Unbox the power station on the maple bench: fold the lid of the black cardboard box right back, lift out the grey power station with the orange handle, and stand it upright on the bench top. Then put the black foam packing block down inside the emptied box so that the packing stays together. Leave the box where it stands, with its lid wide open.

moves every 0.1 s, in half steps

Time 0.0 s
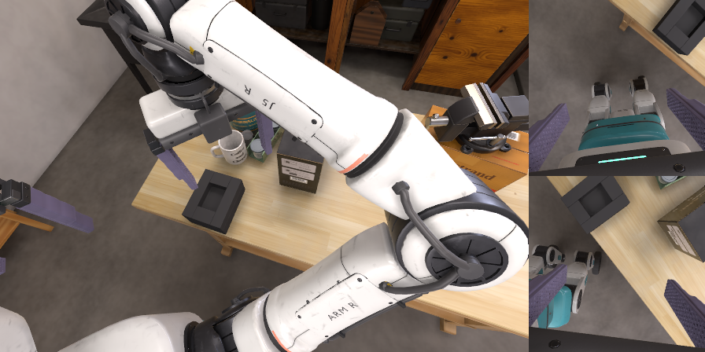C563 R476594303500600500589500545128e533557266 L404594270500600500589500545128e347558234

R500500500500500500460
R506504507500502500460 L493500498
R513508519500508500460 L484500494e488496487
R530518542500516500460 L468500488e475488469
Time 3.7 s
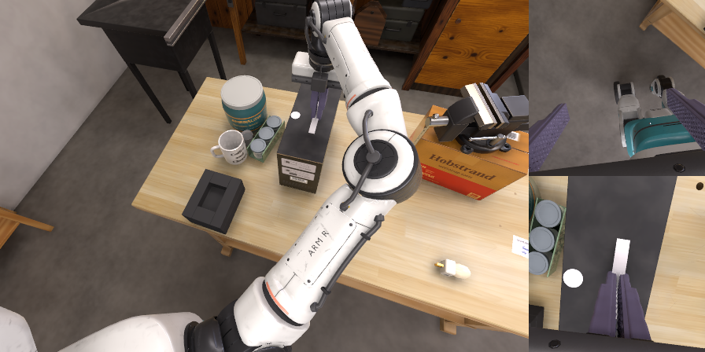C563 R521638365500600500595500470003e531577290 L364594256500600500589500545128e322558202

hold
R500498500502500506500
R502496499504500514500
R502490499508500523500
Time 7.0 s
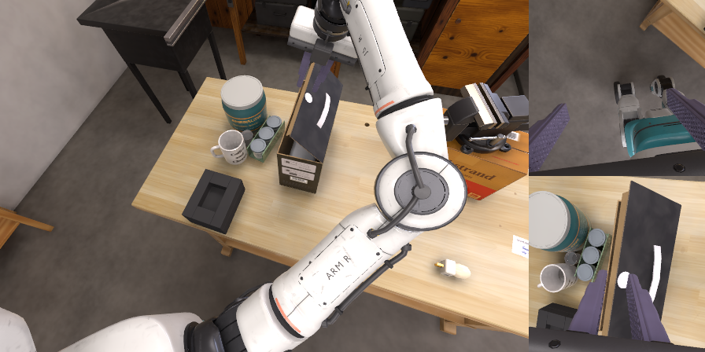C563 R511611367490597524594517471026e534571283 L364594255500600500589500545128e322558202

R416524527494500471500
R441552518495500481500
R477582508
R508590500
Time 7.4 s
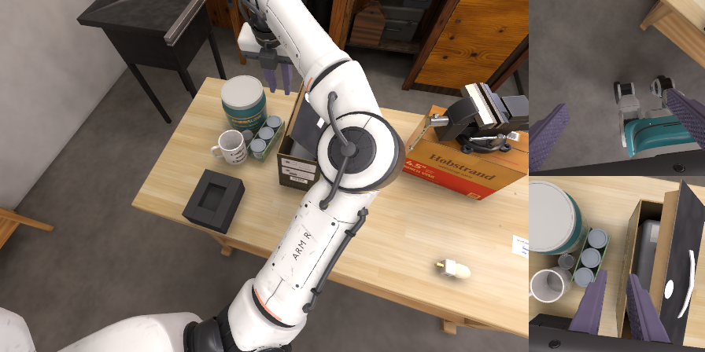C563 R498621372507598520595499470026e522567290 L363594256500600500589500545128e322558202

R531558492501498502500
R544510486
R551470482
R561452479
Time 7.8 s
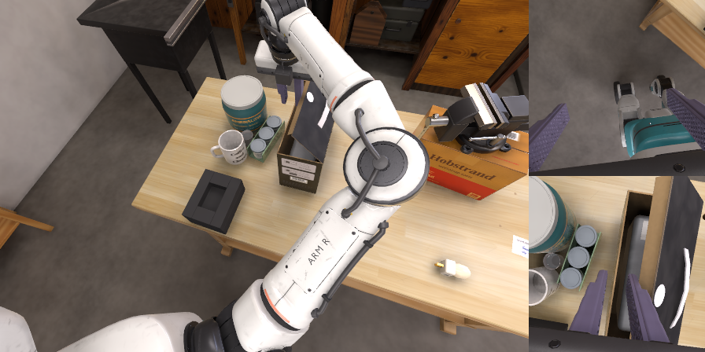C563 R506625369506598521596501471025e530570286 L364594256500600500589500545128e322558202

R576458475
R584468473
R584478475
R582488474
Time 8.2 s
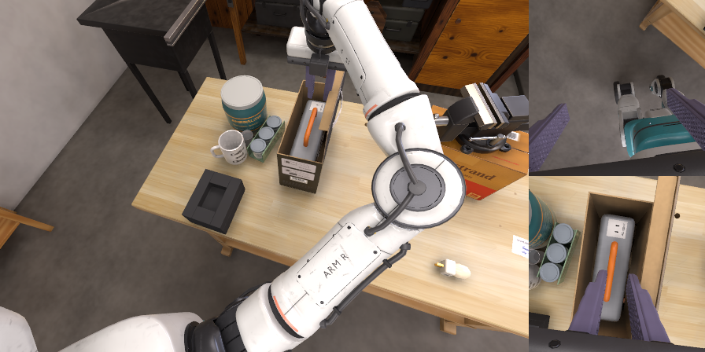C563 R523618364505598521596501471026e537572280 L364594256500600500589500545128e322558202

R584504473
R584518473
R573532478
R559540482e534556487
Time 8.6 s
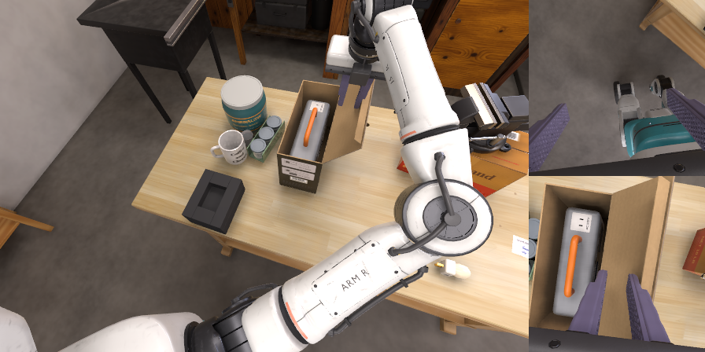C563 R540621358505598521596501471026e546581275 L364594256500600500589500545128e322558202

R546544486
R532542489
R521536492
R513530494e509522495
